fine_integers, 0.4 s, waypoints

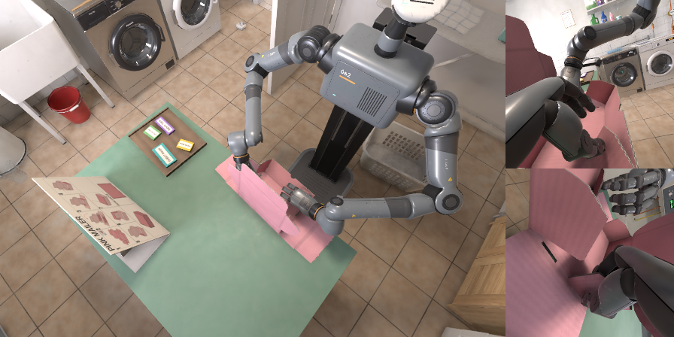R 521 -194 25, 46 -5 -89, 11 99 1, 0, tips 16 39 122, 24 52 125, 6 52 124, -13 52 120. L 429 -8 76, -31 -44 -84, -18 90 -41, 45, tips 16 -17 124, 26 -78 124, 6 -78 124, -15 -79 121. Base. Camera 834 98 1124, -33 -26 -91, -61 79 -1
52095,-19409,2500,1465,26543,-277,0,1556,3863,12245,2390,5205,12532,560,5230,12361,-1303,5202,12019,42948,-777,7591,1550,-27190,6280,4503,1650,-1656,12351,2637,-7786,12447,560,-7832,12434,-1542,-7856,12090,0,0,0

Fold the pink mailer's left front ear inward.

52116,-19623,1241,1471,26751,-330,0,2095,6130,11277,2286,3559,11818,560,4742,12155,-1306,5086,11988,43068,-803,7431,1535,-27120,6240,4388,1722,-1800,12349,2590,-7792,12444,560,-7860,12450,-1553,-7934,12092,-29,-2,-9
